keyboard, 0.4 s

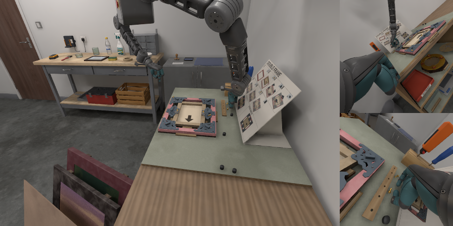R 328 522 908, 0 100 0, 19 0 98, 5, tips 18 32 106, 18 62 108, 6 43 74, -10 40 65. L -97 464 1241, 26 95 -17, -79 32 53, 0, tips 21 -44 80, 17 -48 125, 6 -44 75, -10 -40 66. Base. Camera 1392, -2 52 86, 100 5 0

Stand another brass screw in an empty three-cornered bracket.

R> a1 f2 z8 thumb -1 -5 1 index -1 5 0
